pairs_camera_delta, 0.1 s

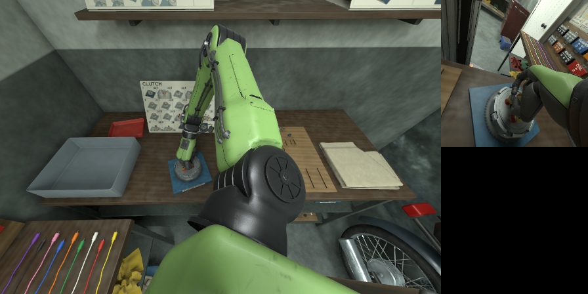R -139 79 690, 0 63 78, -39 71 -58, 0, tips 14 37 107, 23 55 109, 7 45 70, -10 43 61. Base. Head -66 52. Camera 690, 0 -61 -79

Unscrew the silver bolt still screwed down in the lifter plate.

position x=+0 y=+0 z=+0 rotation rx=+0.1 ry=+0.0 rz=+0.0 thumb thumb_x=-3 thumb_y=+2 thumb_z=-1 index index_x=+3 index_y=-2 index_z=-1 middle middle_x=+0 middle_y=+0 middle_z=-1 ring ring_x=+0 ring_y=+0 ring_z=+0 | base forward=+0 left=+0 turn_left=+0.0
